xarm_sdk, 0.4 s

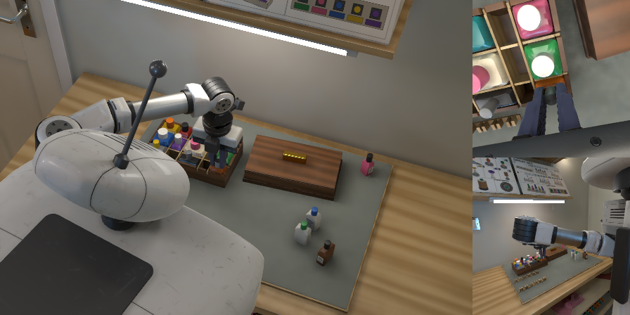R 679 156 80, 0 0 -100, 15 -99 0, 14. Base. Camera -230 -414 1303, 58 33 -75, 51 -86 1
arm.set_servo_cartesian([678.9, 156.0, 80.3, 179.8, -0.2, 8.9])
arm.set_gripper_position(108)
base.move(0.0, 0.0, 0.0)

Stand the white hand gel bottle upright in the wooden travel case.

arm.set_servo_cartesian([678.8, 156.0, 82.5, 179.8, -0.2, 8.9])
arm.set_gripper_position(193)
